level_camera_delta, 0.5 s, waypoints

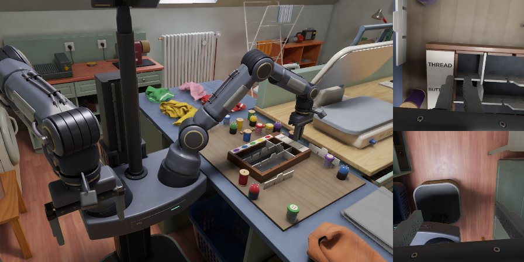R -195 461 402, 0 100 0, -84 0 -55, 110. L 484 633 1080, 3 100 -4, -82 0 -58, 14. Base. Camera 1598, 2 50 87, 100 -4 0

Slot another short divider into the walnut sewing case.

R501500500 L640517503489507492508 B500500500
